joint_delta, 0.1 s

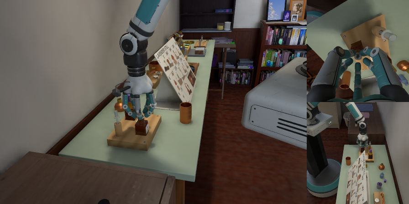R joints -17 39 106 0 35 65, 552 152 873, 0 -1 -100, 67 -74 0, 28, tips 0 -22 146, 21 -7 146, 13 18 147, -13 18 147, -21 -6 146. Torso joints 722. Base. Camera 12 602 1258, 65 -62 -44, -71 -70 -5

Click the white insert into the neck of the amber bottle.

R500500500500500501498t500502500i498500500m498498500r501498500l502500500 B500500500
